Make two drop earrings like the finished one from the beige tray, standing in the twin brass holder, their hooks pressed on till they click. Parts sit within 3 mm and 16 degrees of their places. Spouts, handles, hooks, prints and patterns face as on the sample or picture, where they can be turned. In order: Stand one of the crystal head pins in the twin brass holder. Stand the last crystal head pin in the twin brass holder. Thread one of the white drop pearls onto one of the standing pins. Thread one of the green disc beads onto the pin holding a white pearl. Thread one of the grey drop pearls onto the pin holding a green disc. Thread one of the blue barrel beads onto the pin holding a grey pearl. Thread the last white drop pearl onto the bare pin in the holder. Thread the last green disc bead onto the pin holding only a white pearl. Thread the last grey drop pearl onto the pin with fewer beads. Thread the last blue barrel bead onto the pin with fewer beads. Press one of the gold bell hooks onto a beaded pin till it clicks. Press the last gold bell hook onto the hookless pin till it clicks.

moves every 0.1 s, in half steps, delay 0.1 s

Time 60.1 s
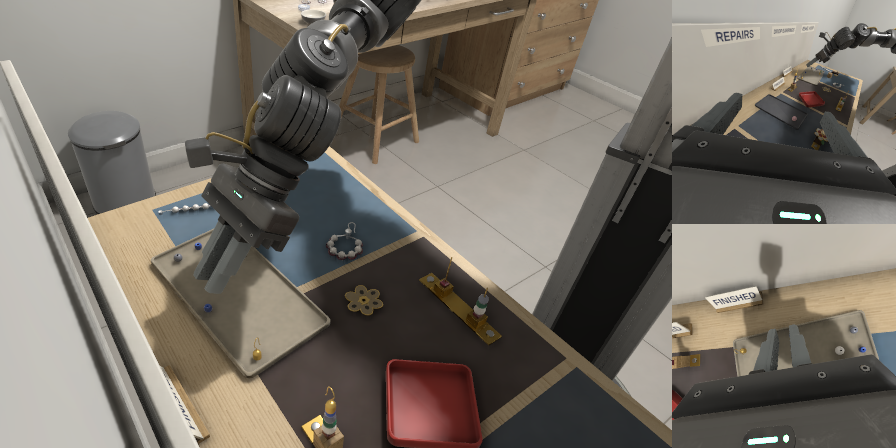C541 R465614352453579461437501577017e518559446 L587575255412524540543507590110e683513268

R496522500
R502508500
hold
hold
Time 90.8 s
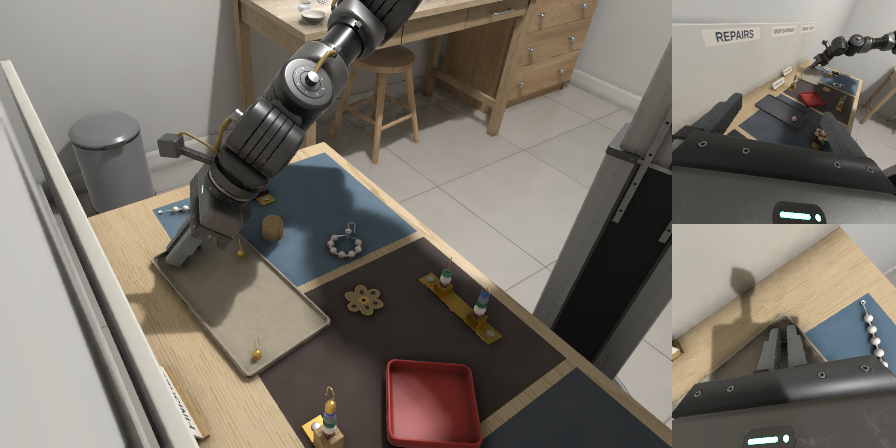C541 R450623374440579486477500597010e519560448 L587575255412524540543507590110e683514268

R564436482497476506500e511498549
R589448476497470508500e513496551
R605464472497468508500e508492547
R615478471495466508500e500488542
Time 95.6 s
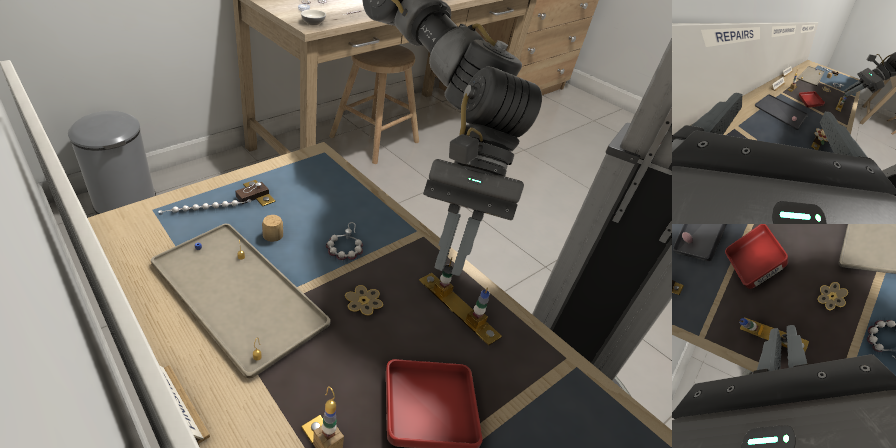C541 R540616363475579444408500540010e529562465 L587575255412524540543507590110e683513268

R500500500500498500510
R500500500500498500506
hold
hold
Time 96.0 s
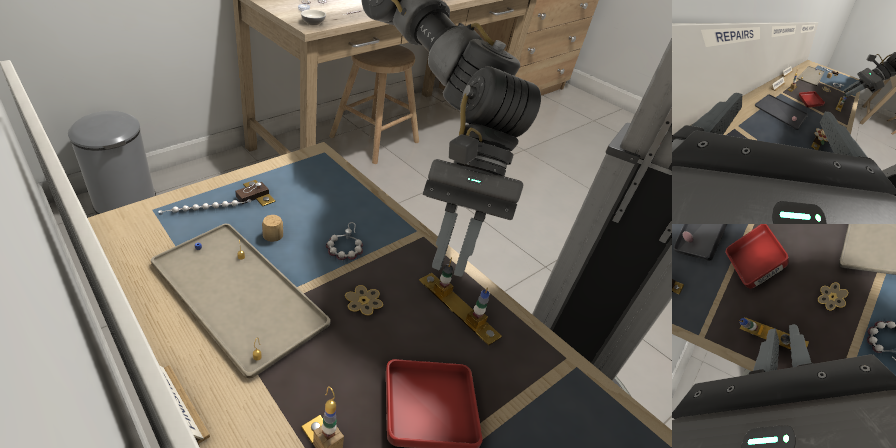C541 R540616363476579443408500539016e528562465 L587575255412524540543507590110e683513268

hold
hold
R500492500
R500472500
R498456502502502500500
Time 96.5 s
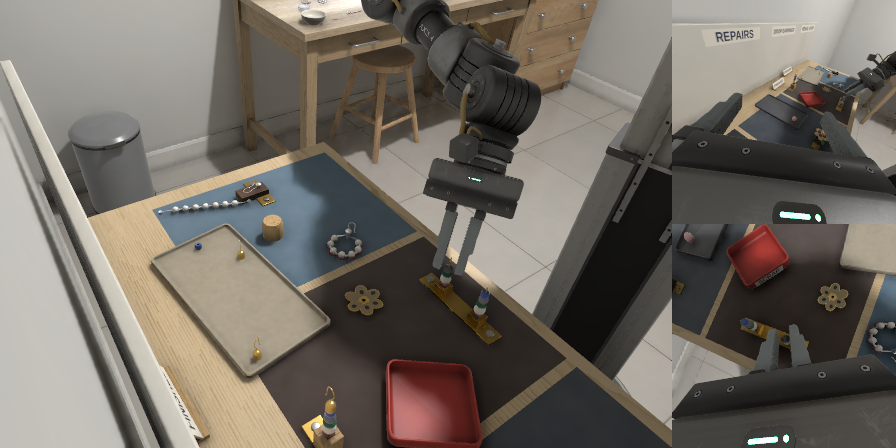C541 R540614363476579443408500539016e528562465 L587575255412524540543507590110e683513268

R490456503502506498500
R477466506502514498500
R455480510504524498500
R439492512506530497500
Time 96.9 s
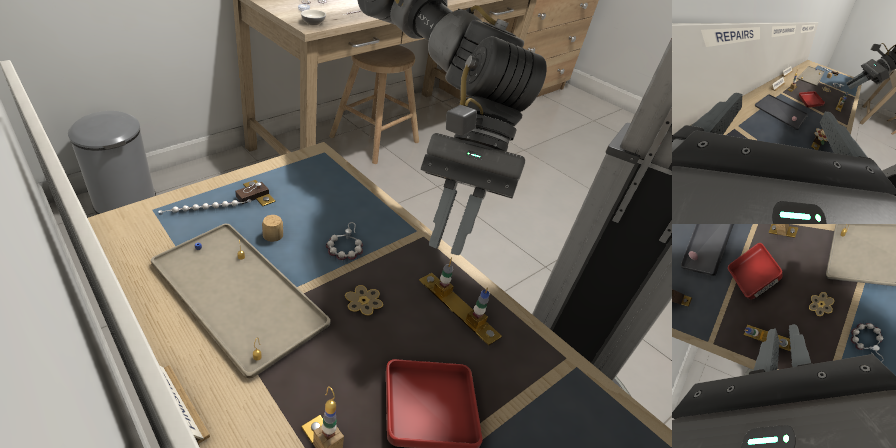C541 R537607364473580446411500545016e527561465 L587575255412524540543507590110e683513268

R426500513507536495500
R422504517507538495500
R422506519507538495500
R422504519507538495500
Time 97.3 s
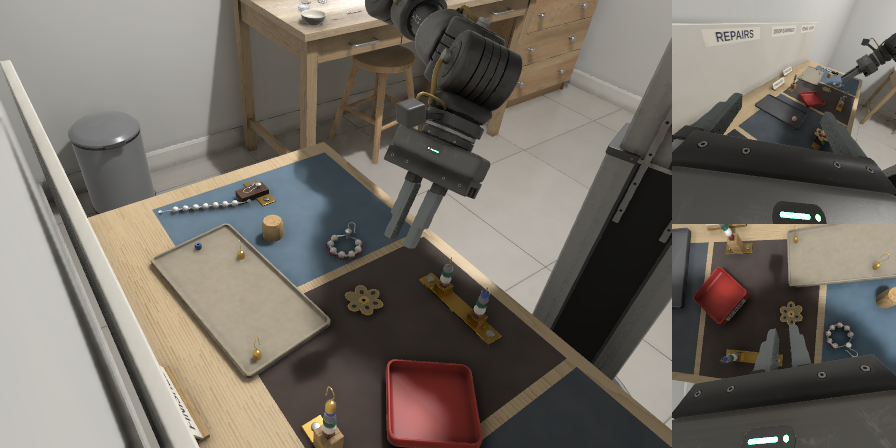C541 R520607367463584460427500569016e534564466 L587575255412524540543507590110e683513268

R422506519507538495500
R422506517507538495500
R422506517505538492500
R422506517505538494500
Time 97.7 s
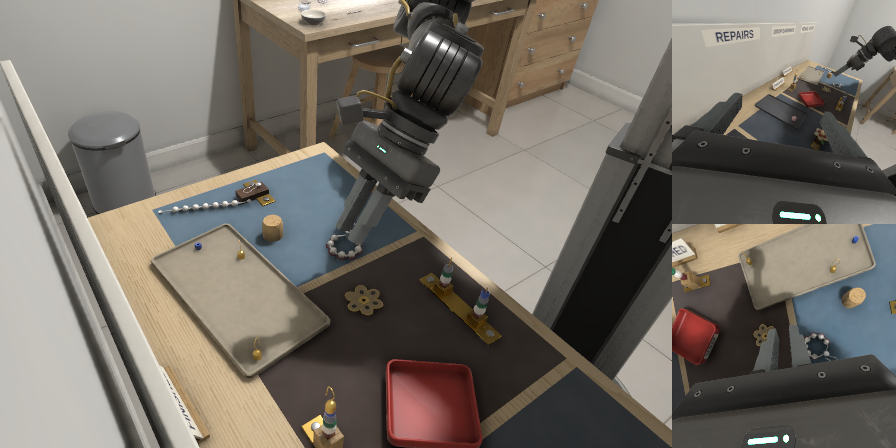C541 R507608370458587473446500584016e541569462 L587575255412524540543507590110e683513268

R424506517502538498500
R422502517500536504500
R422502517497536506500
R422502519497538508500
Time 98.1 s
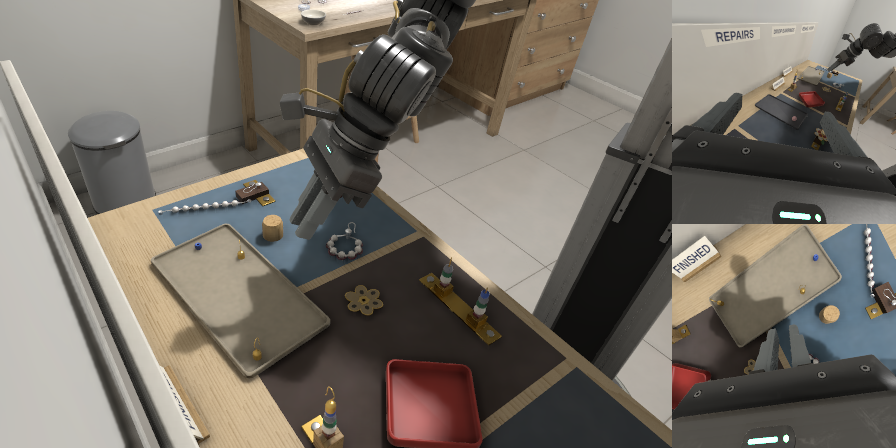C541 R489609374452587486473500596016e536568455 L587575255412524540543507590110e683513268

R424504517499538510500
R424504517499538510500
R424504517499536510500
R426506519501536508500
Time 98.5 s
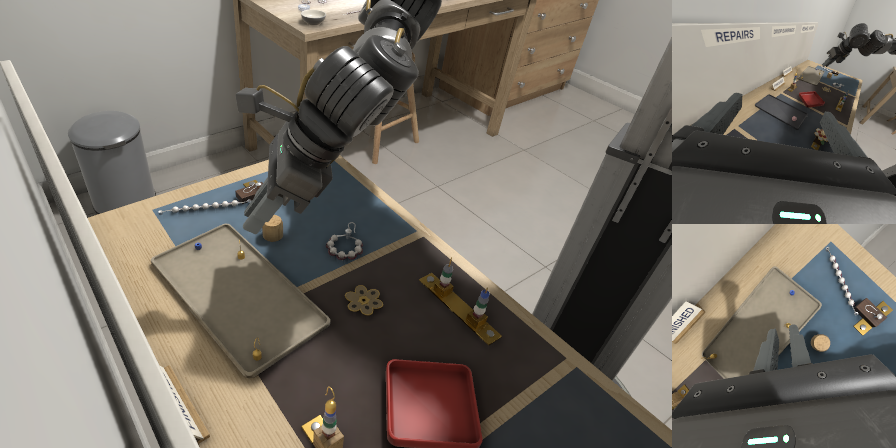C541 R473610377445583500499500600016e525563451 L587575255412524540543507590110e683513268

R426508519501538508500
R432512518501536508500
R440516514501532508500
R455522510501524506500
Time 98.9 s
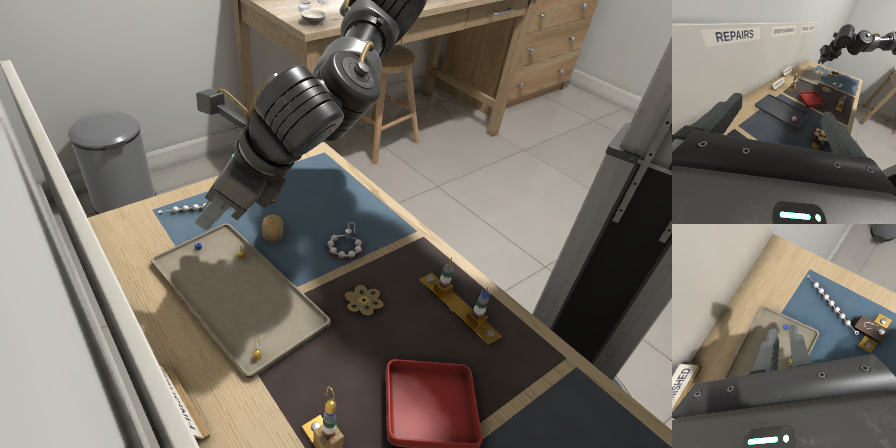C541 R460612381442580513522500597016e520560445 L587575255412524540543507590110e683513268

R475528506502516504500
R492528503
R500516502
hold
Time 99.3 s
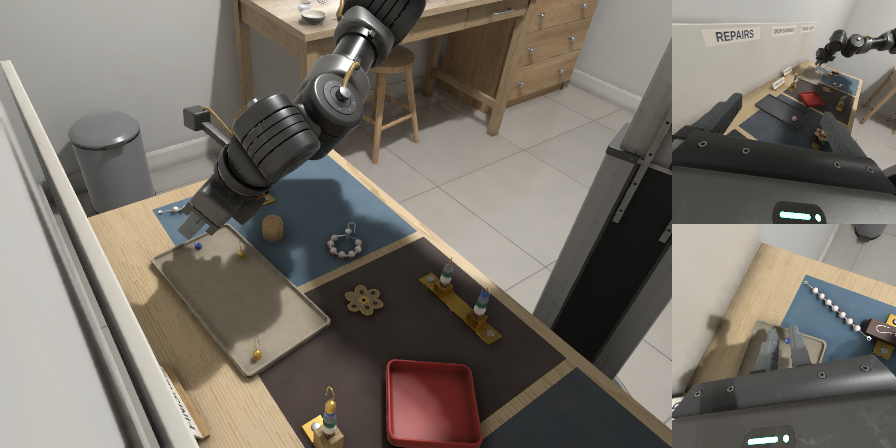C541 R455618382442579520532500595016e519560439 L587575255412524540543507590110e683513268

hold
R500500500
R500506500
R500522500e513510487
R500534500
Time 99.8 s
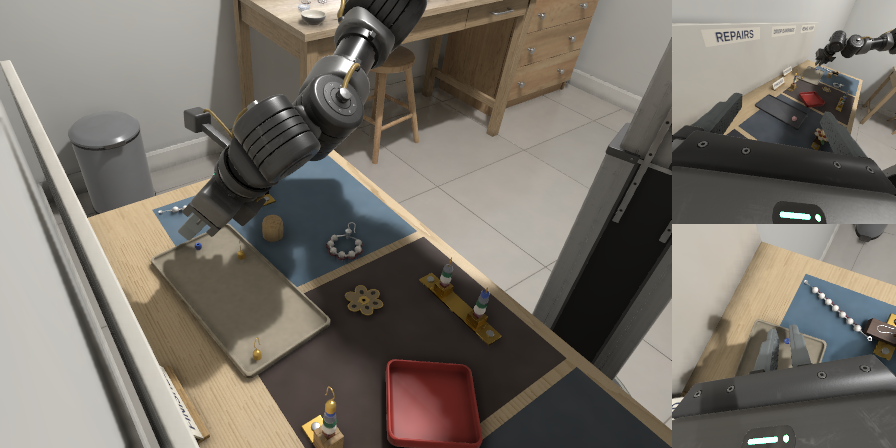C541 R455618382442579520531500595016e519560439 L587575255412524540543507590110e683513268

R502534500
R500522500
R500512500
hold
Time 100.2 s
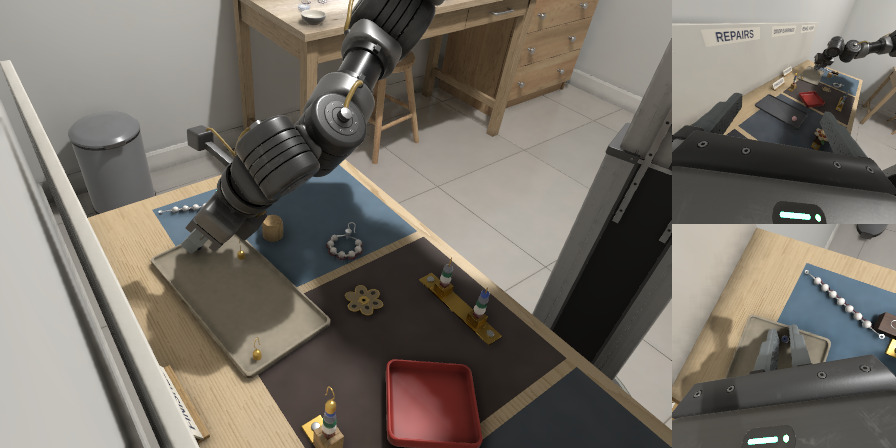C541 R455624382442579520531500595016e522562436 L587575255412524540543507590110e683513268

hold
R500498500500500500484
hold
hold
R500500500
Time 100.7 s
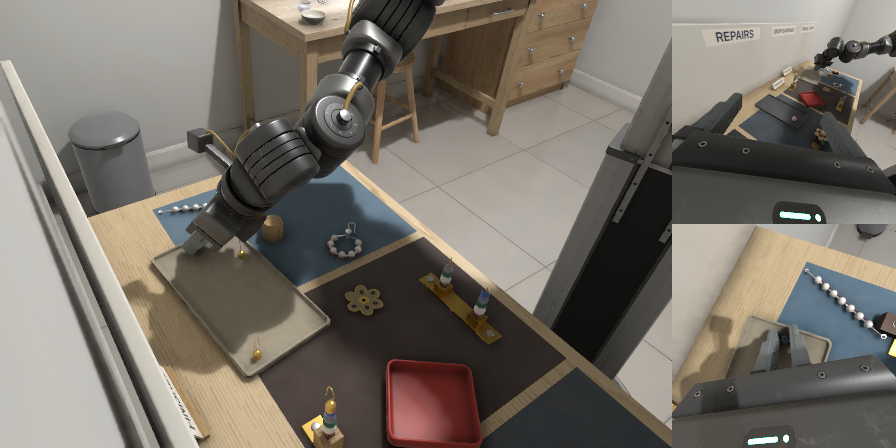C541 R455625382442579520531500595010e522562436 L587575255412524540543507590110e683513268

hold
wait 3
R502480500498496498500
R506458499498490498500
R518444500498480496500
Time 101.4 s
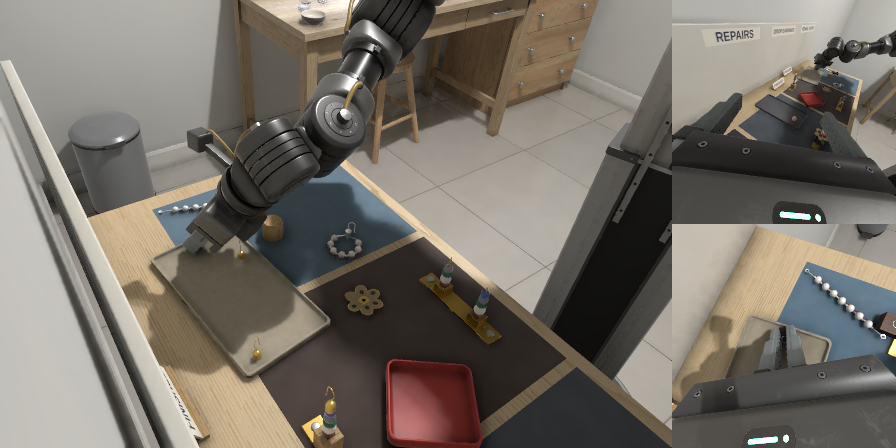C541 R455622382442579518530500596009e521562439 L587575255412524540543507590110e683513268

R538446500499470494500
R556454503499464492500
R570466505499464492500
R578476503501464492500
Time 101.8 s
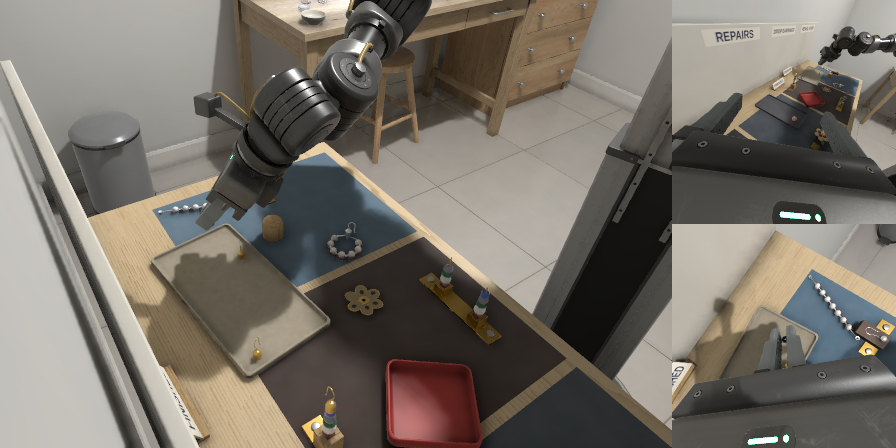C541 R462613382443582507512500599009e523562448 L587575255412524540543507590110e683514268

R582486504501462490500
R582490504501462490500
R582494502501464492500
R582492500503464492500
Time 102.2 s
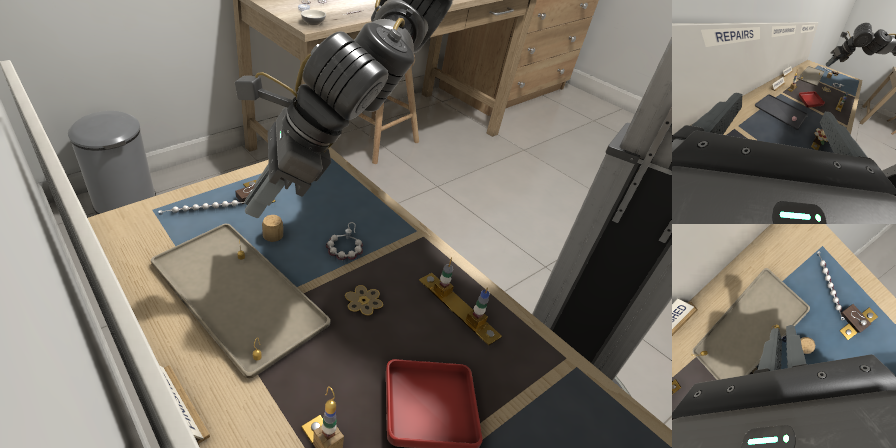C541 R481608383449586491482500598009e537568461 L587575255412524540543507590110e683514268

R583494498503464492500
R583494494500464496500
R581492490500464500500
R580490487498462504500
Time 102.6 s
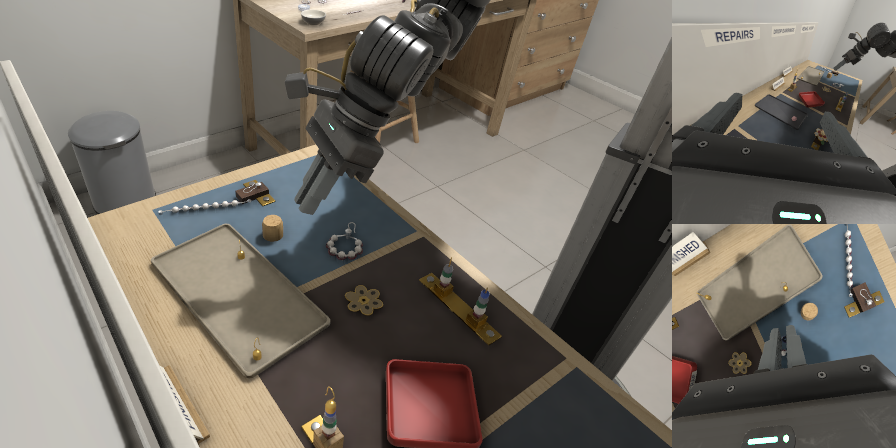C541 R496607382456587481460500592009e549571464 L587575255412524540543507590110e683514268

R578490483495462506500
R574490481495466506500
R566492478493470505500e400450535
R563494476494472503500e372440512
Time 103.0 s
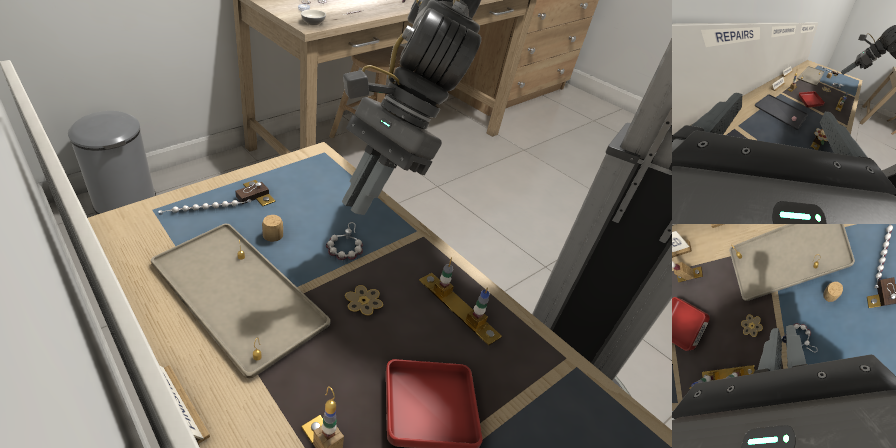C541 R513604379459585467436499577009e540564475 L587575255412524540543507590110e683513268

R558496481496474504500e375440484
R554496485496478502500e401454459
R555498489496478502500e443482446
R562494486495474506500e485512448
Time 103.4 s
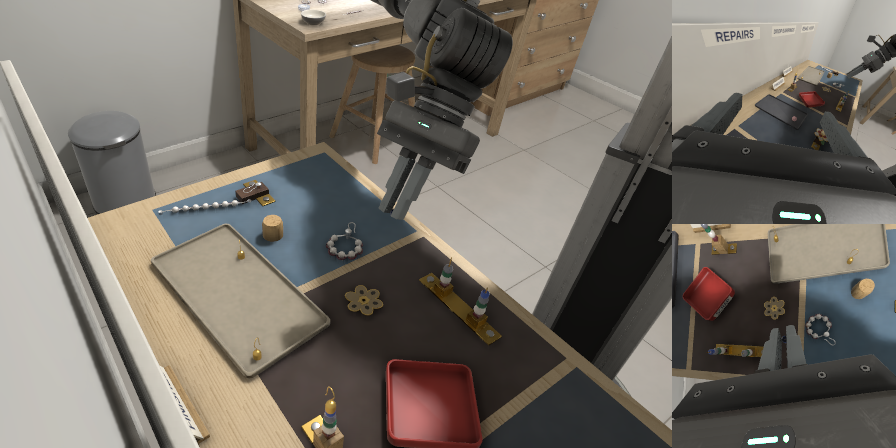C541 R523604375464583458424500565009e521555471 L587575255412524540543507590110e683513268

R568496480495468506500e517524465
R569500476493468505500e522520484
R562504480494472503500e513510495
R542510486496480502500e500500498
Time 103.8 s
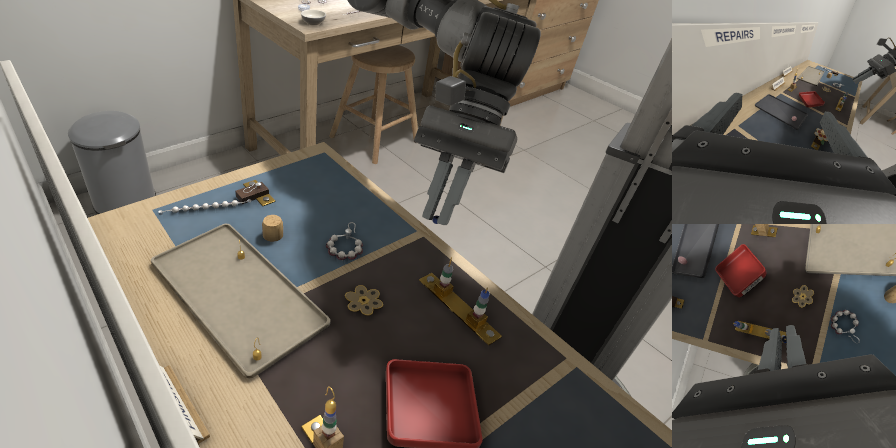C541 R537603371471580448412500548009e522558464 L587575255412524540543507590110e683514268

R523518494498490502500e492494499
R508514499e492494499
Re496496500
hold
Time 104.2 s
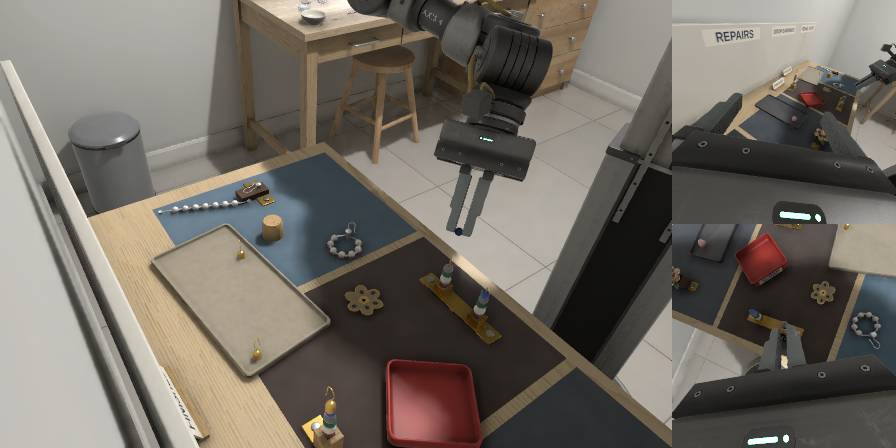C541 R543606370475579443408500540009e521558464 L587575255412524540543507590110e683513268

hold
R493502487
R489504473
R485506466
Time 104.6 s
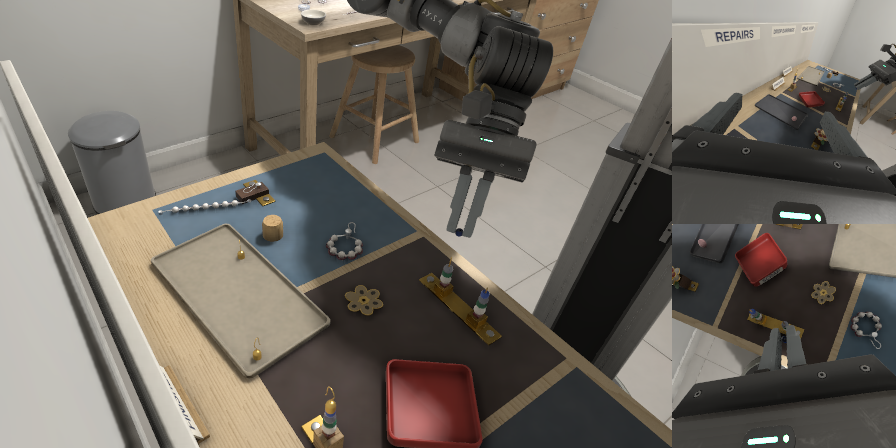C541 R542606368475579443408500540009e519557461 L587575255412524540543507590110e683513268

R489506471
R494506483
R499504492
R500506498
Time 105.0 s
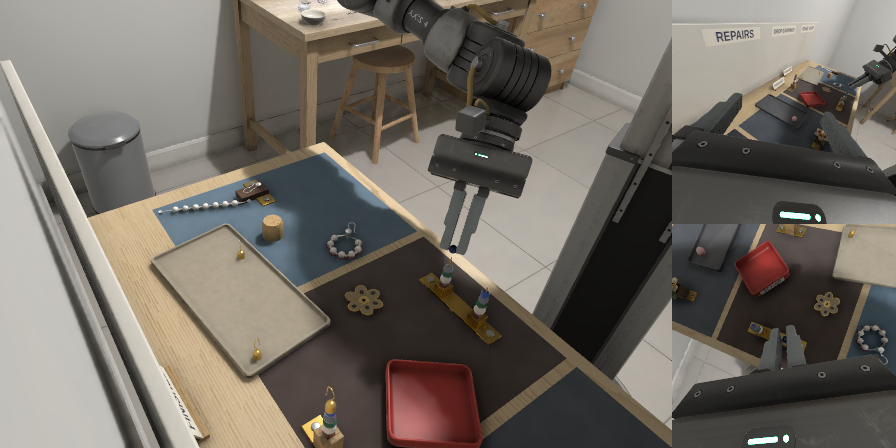C541 R540607363475579444408500540009e517556458 L587575255412524540543507590110e683513268

R500508500
R500508500
R500508500
R500508500
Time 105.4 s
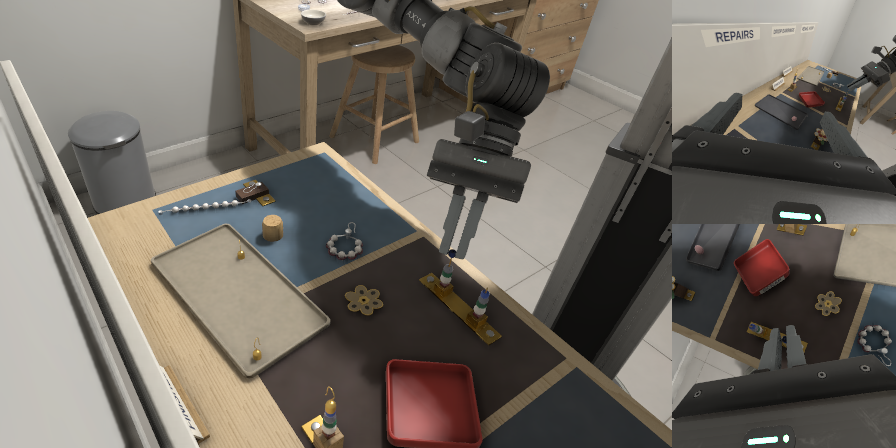C541 R540609363475579443408500540009e517556458 L587575255412524540543507590110e683513268

R500508500
hold
R500502500
hold
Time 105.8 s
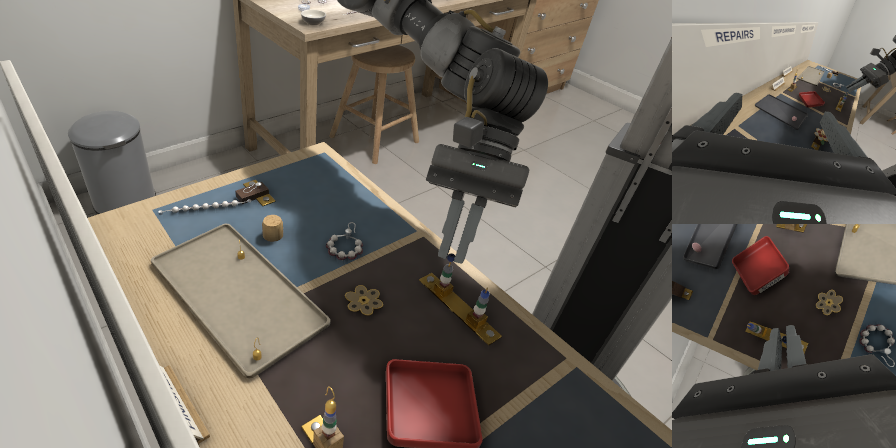C541 R540610362475579443408500540009e517556458 L587575255412524540543507590110e683513268

hold
R500510502
R502518502
R502516502
R500506500
